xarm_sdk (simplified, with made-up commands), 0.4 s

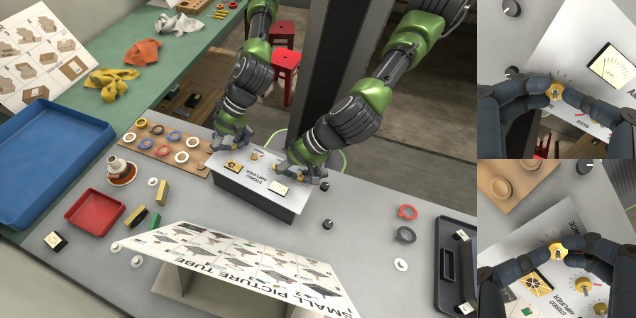R 482 -98 120, -2 0 -100, -90 44 2, 12, tips 0 -15 129, 12 14 130, -12 15 130. L 482 112 121, -2 1 -100, 51 -86 -2, 11, tips 0 15 129, 12 -14 130, -12 -14 131. Base. Camera 854 176 703, -48 -33 -81, -53 85 -4
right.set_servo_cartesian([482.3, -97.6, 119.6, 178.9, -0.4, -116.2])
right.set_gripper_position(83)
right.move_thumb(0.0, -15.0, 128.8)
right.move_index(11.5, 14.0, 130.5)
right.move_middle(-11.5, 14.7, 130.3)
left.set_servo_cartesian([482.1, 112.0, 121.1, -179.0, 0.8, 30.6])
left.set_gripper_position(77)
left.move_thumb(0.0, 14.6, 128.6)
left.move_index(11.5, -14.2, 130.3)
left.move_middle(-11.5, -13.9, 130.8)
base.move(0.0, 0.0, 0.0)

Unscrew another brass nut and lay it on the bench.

right.set_servo_cartesian([483.0, -97.8, 120.1, 180.0, 0.0, -103.3])
right.set_gripper_position(0)
right.move_thumb(0.0, -8.8, 125.9)
right.move_index(11.5, 9.4, 128.5)
right.move_middle(-11.5, 10.9, 127.9)
left.set_servo_cartesian([483.1, 112.2, 121.4, -180.3, 0.1, 43.6])
left.set_gripper_position(0)
left.move_thumb(0.0, 8.4, 125.3)
left.move_index(11.5, -9.7, 128.3)
left.move_middle(-11.5, -8.2, 127.9)
base.move(0.0, 0.1, 0.0)
